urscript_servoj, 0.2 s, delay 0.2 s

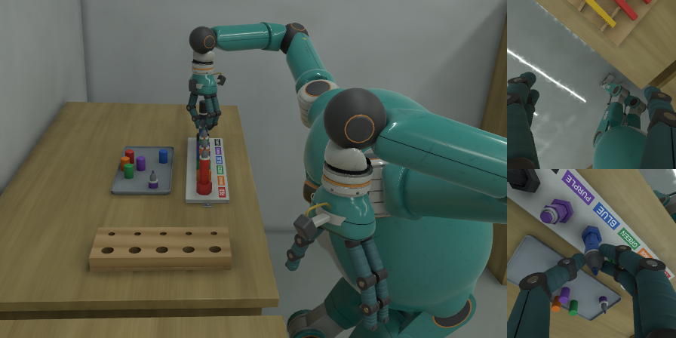R joints 103 117 -63 120 113 -90 -103, 386 -403 120, -1 4 -100, -69 72 4, 15, tips 0 -15 145, 12 17 146, -12 17 146. L joints 111 147 -61 119 -58 106 -49, 239 498 215, 0 0 -100, 57 -82 0, 126, tips 0 75 145, 12 -74 147, -12 -74 147. Torso joints 341. Base. Camera 434 1098 653, -12 -91 -40, -99 11 5
servoj([1.7995, 2.0425, -1.0987, 2.0925, 1.9785, -1.5761, -1.7941]) # right
rq_move(225) # right
set_thumb([0.000, -0.015, 0.145]) # right
set_index([0.012, 0.017, 0.146]) # right
set_middle([-0.012, 0.017, 0.146]) # right
servoj([1.9319, 2.5621, -1.0628, 2.0783, -1.0160, 1.8468, -0.8595]) # left
rq_move(0) # left
set_thumb([0.000, 0.075, 0.145]) # left
set_index([0.012, -0.074, 0.147]) # left
set_middle([-0.012, -0.074, 0.147]) # left
set_torso([0.341])
set_base([0.000, 0.000, 0.0000])

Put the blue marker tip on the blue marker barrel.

servoj([1.7231, 2.0859, -1.0437, 2.1236, 1.9807, -1.5127, -0.8852]) # right
rq_move(254) # right
set_thumb([0.000, -0.003, 0.140]) # right
set_index([0.012, 0.007, 0.143]) # right
set_middle([-0.012, 0.006, 0.143]) # right
servoj([1.9314, 2.5608, -1.0620, 2.0782, -1.0161, 1.8469, -0.8582]) # left
